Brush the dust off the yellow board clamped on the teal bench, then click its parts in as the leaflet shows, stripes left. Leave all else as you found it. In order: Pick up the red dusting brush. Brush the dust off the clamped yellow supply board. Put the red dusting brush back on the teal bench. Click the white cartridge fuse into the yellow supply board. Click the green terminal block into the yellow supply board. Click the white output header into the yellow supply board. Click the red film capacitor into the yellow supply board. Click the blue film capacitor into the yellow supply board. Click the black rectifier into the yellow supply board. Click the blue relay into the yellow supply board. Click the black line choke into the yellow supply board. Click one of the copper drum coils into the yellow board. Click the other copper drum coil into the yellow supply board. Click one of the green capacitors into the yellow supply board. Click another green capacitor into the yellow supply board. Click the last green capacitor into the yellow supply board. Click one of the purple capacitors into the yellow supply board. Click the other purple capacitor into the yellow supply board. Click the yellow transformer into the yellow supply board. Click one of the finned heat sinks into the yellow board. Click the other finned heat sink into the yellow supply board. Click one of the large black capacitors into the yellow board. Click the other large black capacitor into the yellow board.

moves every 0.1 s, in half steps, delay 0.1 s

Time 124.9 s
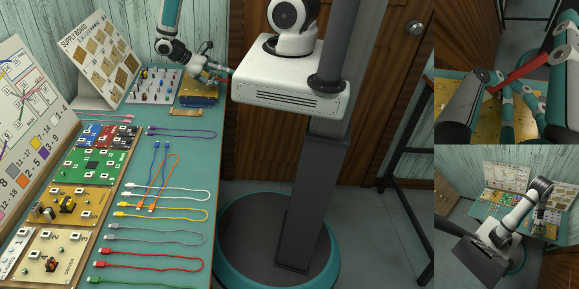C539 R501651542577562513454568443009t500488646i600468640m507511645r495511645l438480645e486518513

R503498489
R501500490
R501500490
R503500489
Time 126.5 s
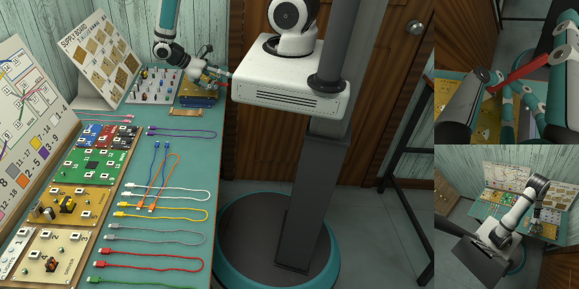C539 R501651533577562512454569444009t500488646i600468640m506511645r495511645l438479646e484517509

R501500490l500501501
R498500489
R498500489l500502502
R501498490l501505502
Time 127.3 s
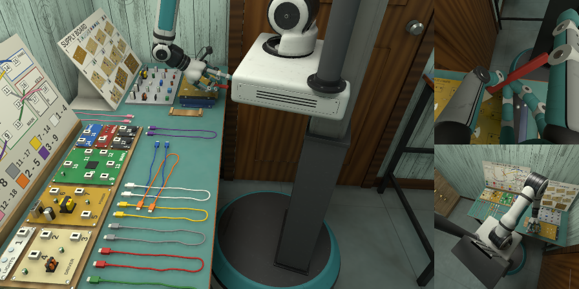C539 R500651529577562513454568443009t500488646i600468640m506511645r495511645l438480647e484516506

R501500490
R501500490
hold
hold
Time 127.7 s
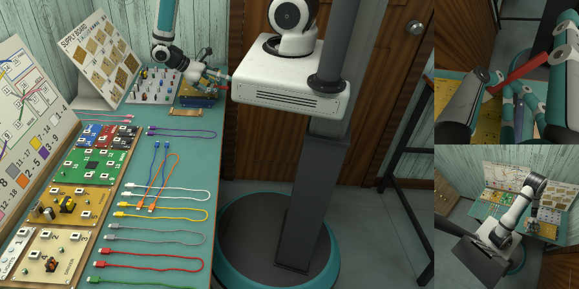C539 R500651527577562513454568443009t500488646i600468640m507511645r495511645l437481646e483516505

hold
R502484499
R496466493499500503500
R478460478498500508500l500496501
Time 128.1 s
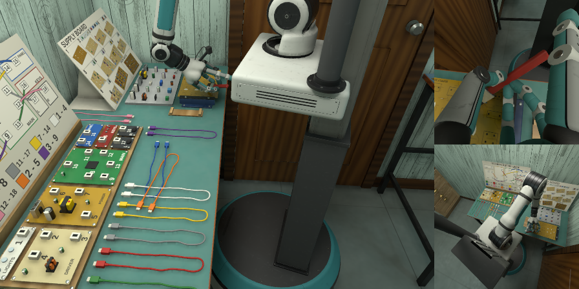C539 R500648527577563513454568443009t500488646i600468640m507510645r496511645l438485646e485513504

R460460461496500516500l500491501
R437462442494500525500l500489501
R425466431495500531500l500498500
R425470431495500531500l500503500
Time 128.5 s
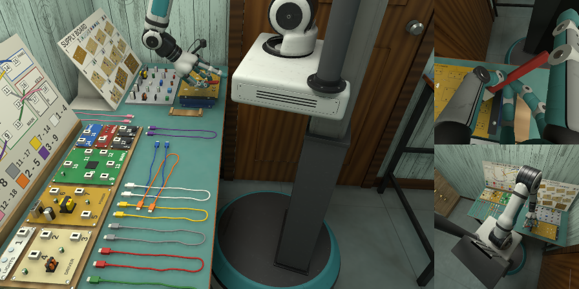C539 R487640515565575511443557441009t500488646i600468640m507510645r496511645l437475647e490502493

R434472437494500529500
R450480453495502522500l500503500
R468486470497502514500
R486494488
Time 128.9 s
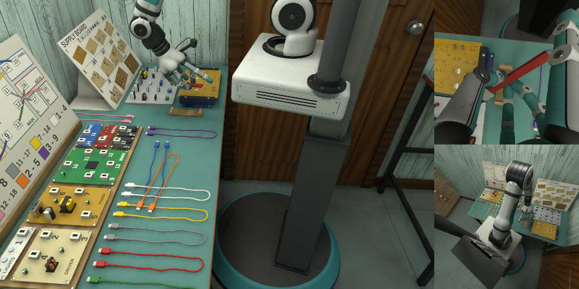C539 R475636504552585509435546440009t500488646i600468640m507510645r496511645l437479647e495496486

R496498498
R501498502498500501500
hold
hold
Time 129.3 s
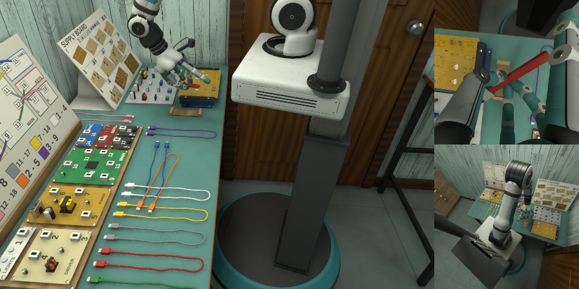C539 R474636504551586508434545440009t500488646i600468640m507510645r496511645l437480647e495496486

hold
R497502483499502503500
R488506461500504504500t500519487m491485490r508485490
R478508432500508507500
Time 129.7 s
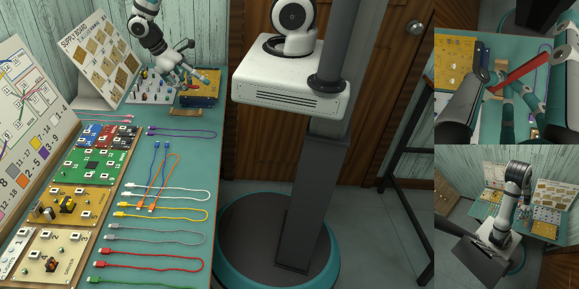C539 R472636499550586507433544440009t500487646i600468640m507511646r496511645l437480647e495496484

R471512405499512510500
R470514388498512513500t500520487m491485489
R472516379497514514500r508484489
R480516374497514514500
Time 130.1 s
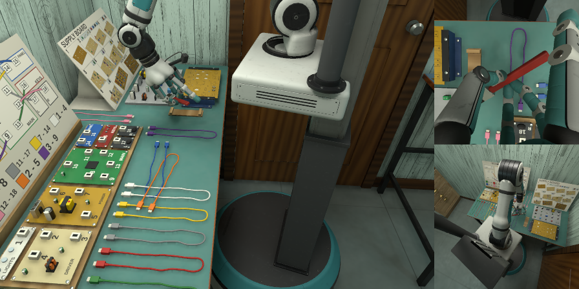C539 R465640476543590503424538447010t500487646i600468640m507511646r495512646l437480647e493497474

R489516373499514514500
R501516373499514514500
R512516373497514514500
R522516374497514514500
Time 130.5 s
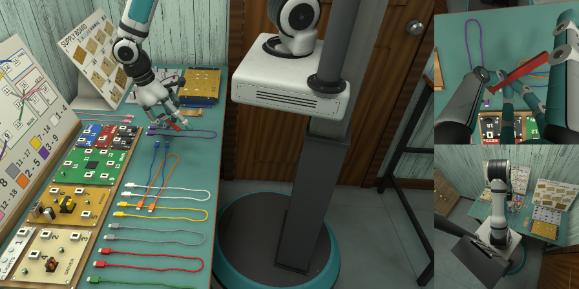C539 R464644448534594499416530455010t500487646i600468640m507511646r495511646l437480647e494497460

R529514375499514514500
R537514375499514514500
R540516377499516514500
R543518378499516514500
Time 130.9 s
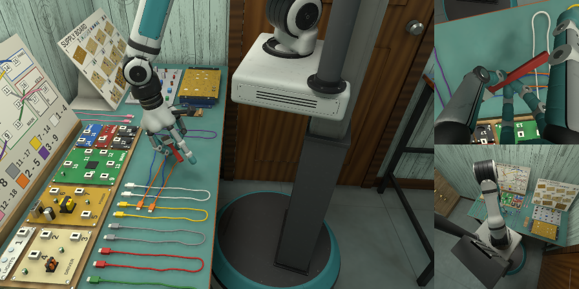C539 R471648421523597498409521464010t500487646i600468640m507511646r495511646l437480647e499497445

R545518377501516513500
R540518377501516513500
R535518376501516513500
R529518375501514513500
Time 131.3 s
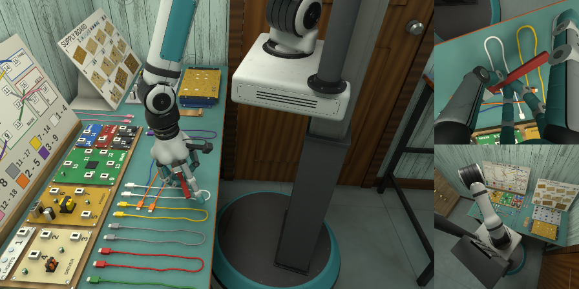C539 R479652394513599498404512475010t500487646i600468640m507511646r495511646l437480647e506500430

R521518373502514515500
R515520379501514513500
R510526389502514511500
R506536413501510509500
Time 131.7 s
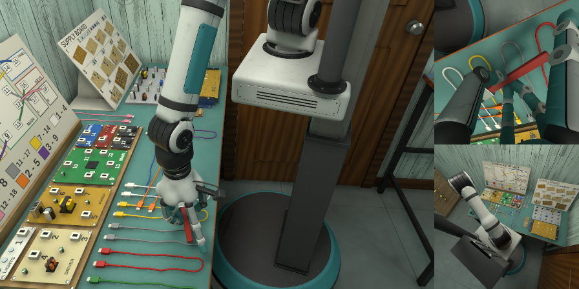C539 R482657367504600500401503486010t500487646i600468640m507511646r495511646l437480647e511509415

R505544439500506507500
R503542466500504504500
R502536487
R502520499
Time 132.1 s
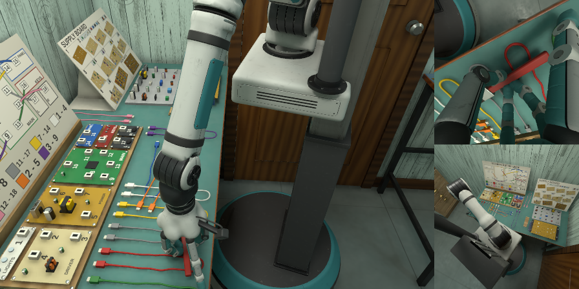C539 R483666358500600501401500489010t500487646i600468640m507511646r495511646l437480647e512519407

R501506502
hold
hold
Rt500496500i502499499m502502500r498502500l497499500
Rl495498500
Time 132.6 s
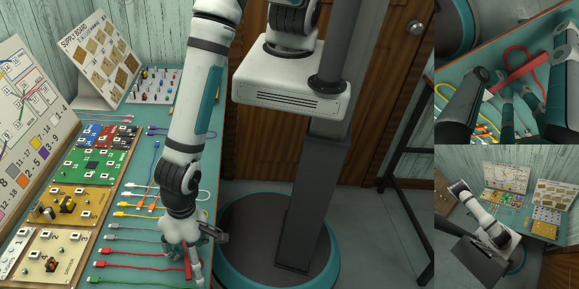C539 R483667358500600501401500489010t500487646i600468640m507511646r495512646l437480647e512519407

Ri502499498m502502500
Rt500496500m501502500r499502500l495498499
Rt500496500m501502500r499502500l496499499
Rt500496500i502499498m501502500
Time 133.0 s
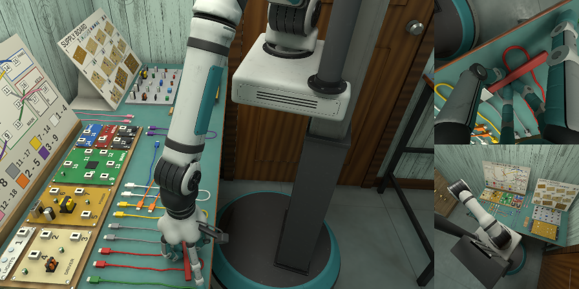C539 R483667358500600501401500489017t500482645i599468641m509513645r494514645l433478646e512520407

Rt500495500i502499498m501503500r499502500l501501500
Rr499502500l503501501
Rt500495500i503499498m501503500r498502500l504501501
Rt500495500i503499498r498502500l505501501
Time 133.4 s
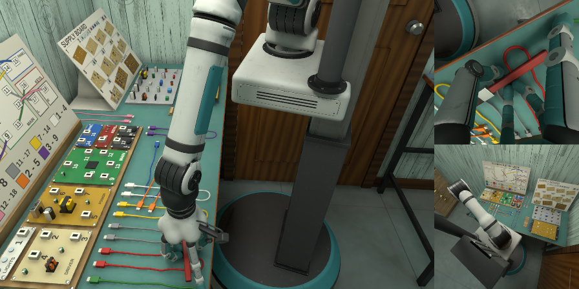C539 R483667358500600501401500489023t500478645i596469642m510515645r493515645l432478646e511519407

Rt500495500m502502500r498502500l506502501
Rt500497501m502502500r498502500
R500496500i505499497m506507500r498503500l508503501
R501478502l509503501
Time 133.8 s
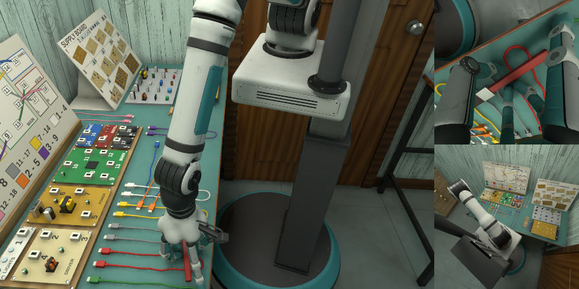C539 R483667358500600501401500489030t500472646i597468642m512518645r491518645l434479647e512519407

R500458507498502501500t500501500i503499497r499502501l505502500
R497452530498508501500t500500501i500500499m502502501r498500501l497499500
R492458556500514500500i497501502r498499501l494498499
R488472592500522500500t500499500i492502504m500500501l494498499
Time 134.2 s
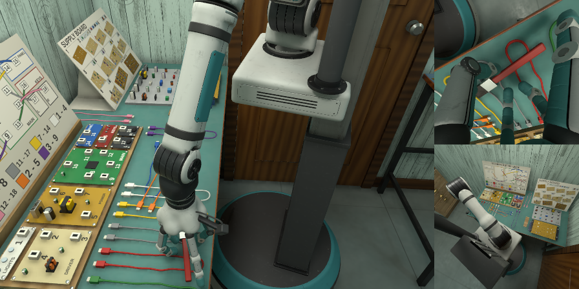C539 R482659362500600500400500493037t500472647i599468640m517524645r489519646l439480647e513511413

R482488621500530500500r499499501
R480496633500534500500i495502502l498499500
R479498636500534500500i495502502
R479498636502534499500i494502502
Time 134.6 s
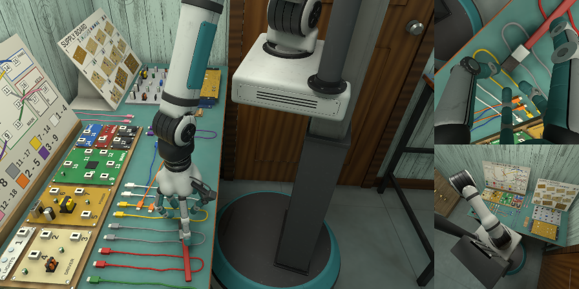C539 R478657388500600499401500516037t500472646i592470644m517523646r487518647l434479647e508502425

R478498637502534499500i494502502
R477496636501534502500i494502501
R477496636501534502500i495502501
R475498637503532501500i494502501
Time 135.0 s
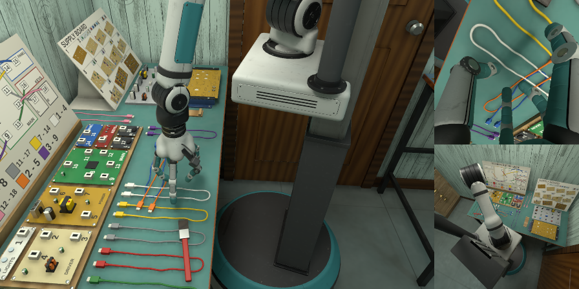C539 R473656418500600499408500540037t500472646i584473646m517523646r487518647l434479647e501498441

R473498638503532501500i494502501
R474496635501532502500i494502500
R474496635500534500500i494502500
R475498637502534499500
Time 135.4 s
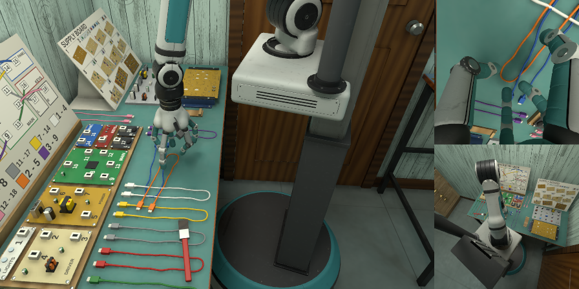C539 R467656447500600499421500562037t500472646i576475647m517523646r487518647l434478647e495496459

R478498637503532501500
R480496638503532501500
R485496638501534502500
R490496639501534502500
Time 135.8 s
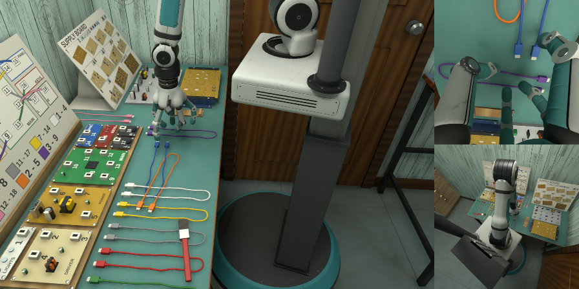C539 R462656477500600499439501579037t500472646i574476647m517523646r487518647l434479647e494496478

R493496640503534501500
R496496640503534501500
R500498640503534501500
R500498640502534499500
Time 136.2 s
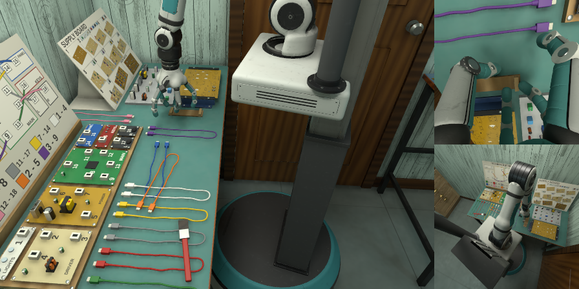C539 R461655507499600499462501592037t500472646i574476647m517523646r487518647l434479647e496498496

R496496640502534499500
R493496640503534501500
R491498641503534501500
R490498639502534499500
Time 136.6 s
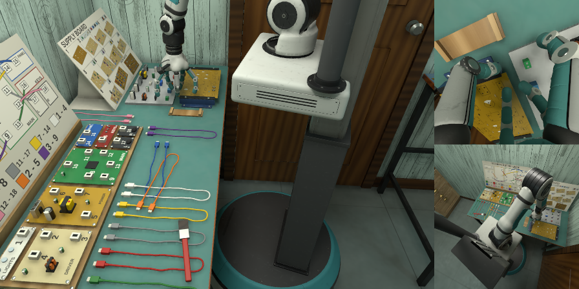C539 R461655537499600499487501599037t500472646i574476647m517523646r487518647l434479647e500503512

R489496640502534499500
R488496638503534501500
R488496636503534501500
R487496629503534501500
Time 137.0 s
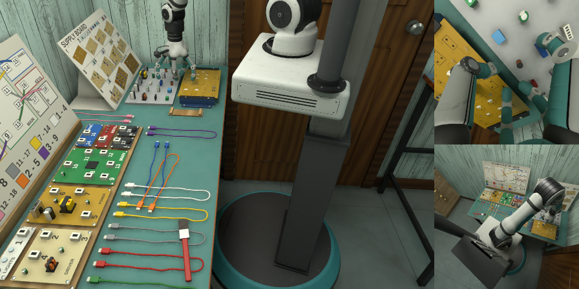C539 R458655567499600500513501599037t500472646i574476647m517523646r487518647l434479647e502512525

R486496620500530500500
R489498591500522500500
R496498559503514501500
R499496526503508501500
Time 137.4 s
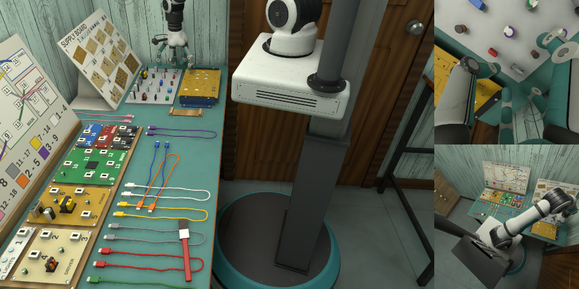C539 R455655590499600499532501595037t500472646i574476647m517523646r487518647l434479647e502521534

hold
R499498498
hold
hold
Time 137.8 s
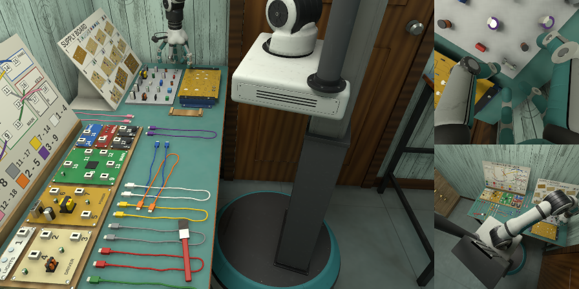C539 R455654592499600500535500594037t500472646i574476647m517523646r487518647l434479647e502522534

hold
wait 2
R501496497
hold
hold
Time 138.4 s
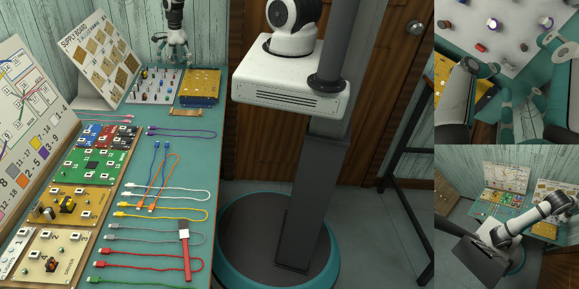C539 R455654592499600500535500594037t500472646i574476647m517523646r487518647l434479647e502522534

hold
Rl519506500
Rl513504502
Rl512504502
Rl510503502
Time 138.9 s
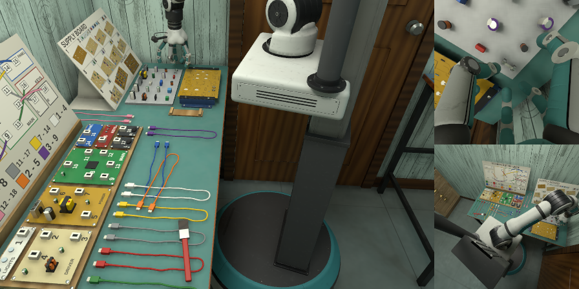C539 R455654592499600500535500594037t500472646i574476647m517523646r487518647l447483648e502522534

Rl512504501
Rl513504500
Rl513504500
Rl513504499
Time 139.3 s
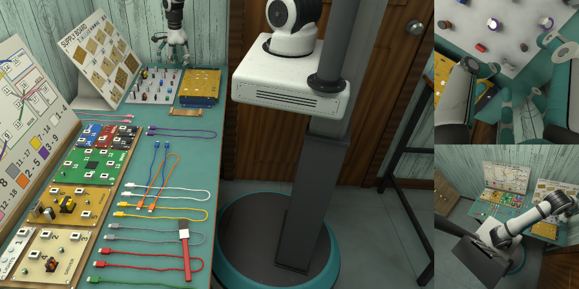C539 R455654592499600500535500594037t500472646i574476647m517523646r487518647l461487649e502522534

Rl513504498
Rl513505498
hold
Rl506502499
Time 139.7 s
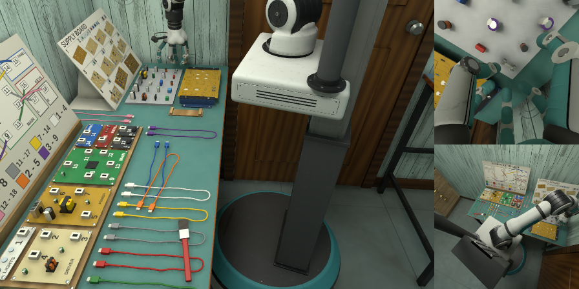C539 R455654592499600500535500594037t500472646i574476647m517523646r487518647l476492647e502522534

hold
hold
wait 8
R501512497
R501526497
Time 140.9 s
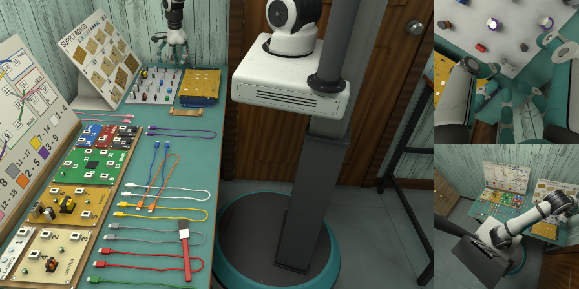C539 R455654592499600500535500594037t500472646i574476647m517523646r487518647l479493647e502522534

R501534497
R500534500
R500530500
R502524499
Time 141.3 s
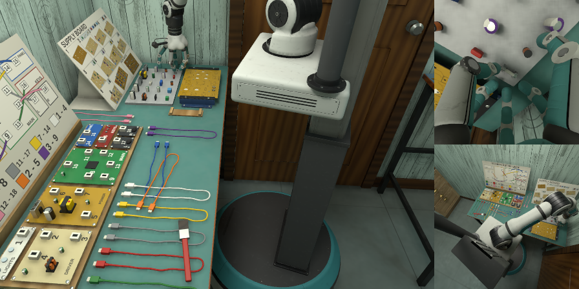C539 R455662592499600500535500594037t500472646i574476647m517523646r487518647l479493647e500528536

R502512499
hold
hold
Rr499500500
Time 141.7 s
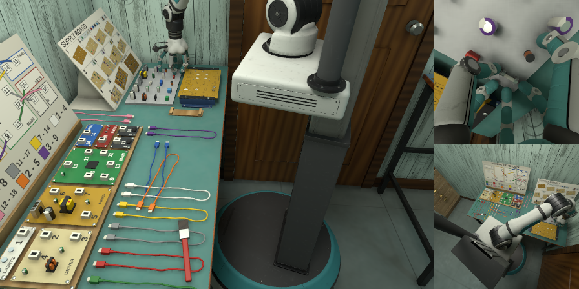C539 R455664592499600500535500594037t500472646i574476647m517523646r487518646l479493646e500529537

R501502497
Rr498500500l499500500
hold
R502500499r498501500
hold
R502500499r501500500l500500501
Rr502500501
Rl499499501
R502502499
Rr501501501l498499501
Rr500502501l497499501
Rr499503501
Rr499504501l496499501
Rr498505501l496500501
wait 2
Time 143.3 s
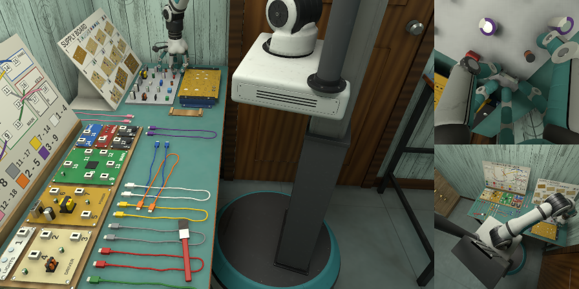C539 R455665592499600500535500594038t500472646i574476647m517523646r487519646l478493646e500529537

R502504499
hold
Rr500499500l501500501
Rr500498501
Rl501499501
Rr500498501
Rr499499501l500500501
hold
Rt500506501m496495501r498501501l499501501
Rr497502500
R501506497t500505500r497503500l498502500
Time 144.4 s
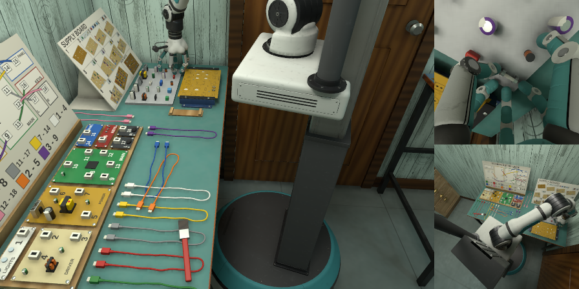C539 R455664592500600500535500594033t500475647i574476647m515521647r487517647l479493647e500529537

Rt500503499m497496499r497504500
Rt500503499m497494499r500501500l498501499
Rt500504499m498492498r502499500
hold
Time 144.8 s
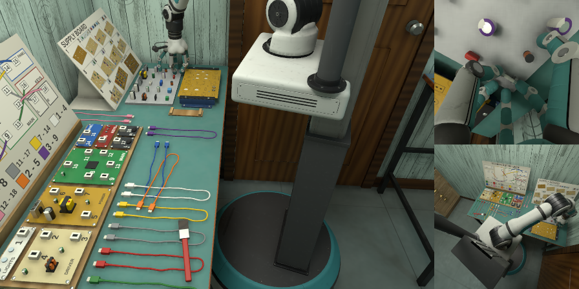C539 R454664592499600500535500594031t500477647i574476647m513519647r486519647l477494646e500529537

Rt500502499m501498499l501499500
Rm501497499
Rt500503498m502496498
Rm502495498
Rt500504498m501494497
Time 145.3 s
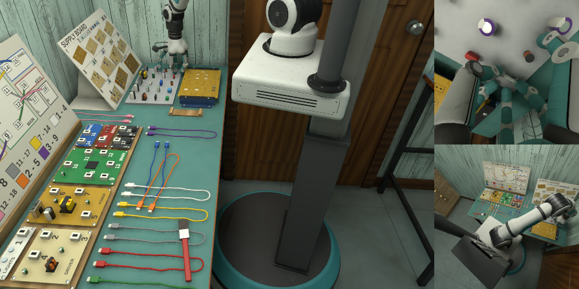C539 R455665592499600500535500594030t500477646i574476647m514519646r487518646l478493646e500529537

hold
R501502497t500505499m498494498l500500501
R501492497m496493499r499500501
R502480496
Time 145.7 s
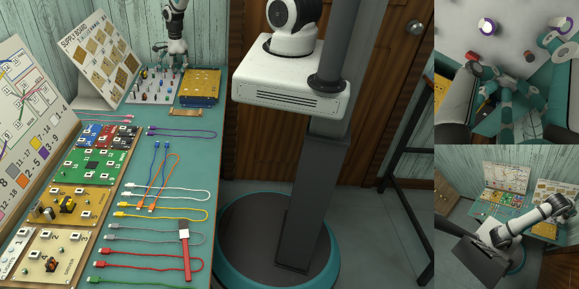C539 R455664592499600500535500594030t500478647i574476647m515519647r487518647l478493647e500529536

R505460497t500500499m496498500
R511448491m495498498
R528452469m494497496
R552468443500502500500t500502499m496495495
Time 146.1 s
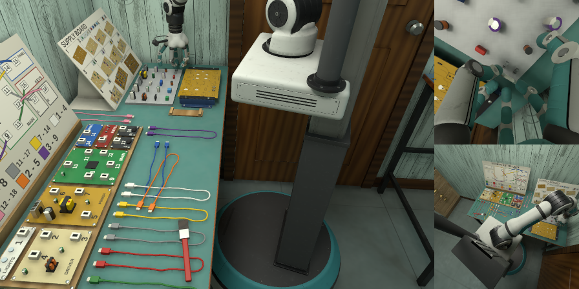C539 R457655589499600500535500594030t500476647i574476647m511520647r486518647l478493647e503520533

R570482423t500504499m499494495
R582492411502504499500t500506499m502493497
R586496406
R585498404500502500500
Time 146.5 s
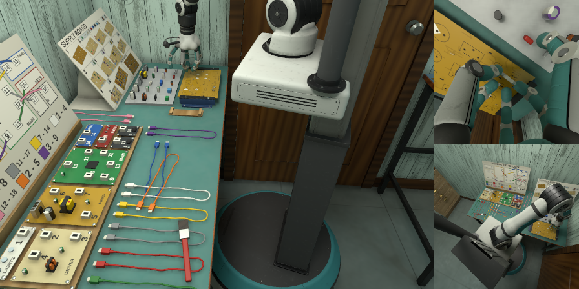C539 R474653571499600502537499593030t500476647i574476647m513518645r486518647l478493647e510505526

R586500406500504500500
R585500409
R579504415500502500500
R568508424500502500500
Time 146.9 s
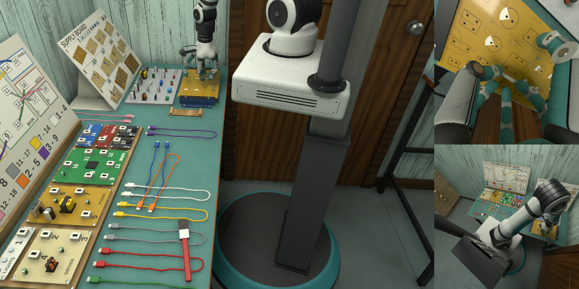C539 R492654551498600502539499592030t500477648i574476647m514518645r486518647l478493647e516497519

R549516445
R528520469499502498500
R513514487
hold
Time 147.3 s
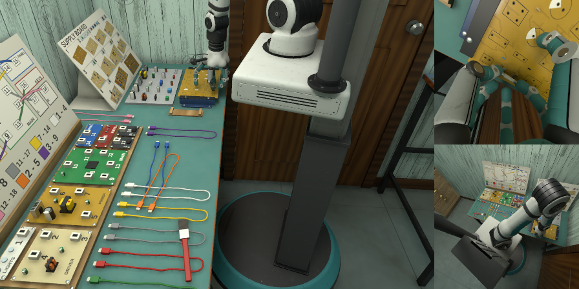C539 R499657543499600502540499592030t500477648i574476647m514518645r486518647l478493647e516496520

R502500499
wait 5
R503500501
hold
hold
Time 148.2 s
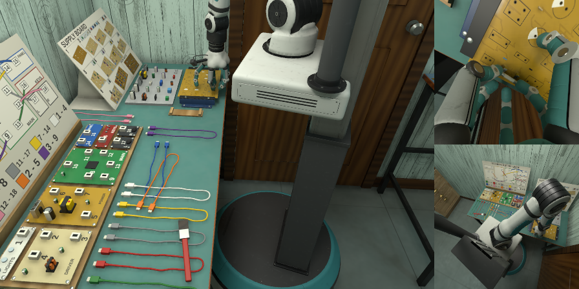C539 R499657543499600502540499592030t500477648i574476647m514518645r486518647l478493647e516497520

hold
R499500503491496501500
R499502505484494500500
R499504505487496501500
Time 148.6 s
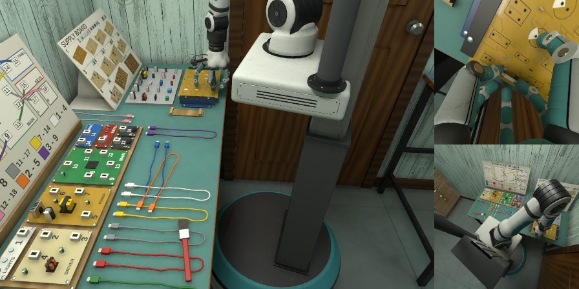C539 R499658544499600496538504593030t500477648i574476647m514518645r486518647l478493647e517498522

R501504502
hold
R502500499
hold
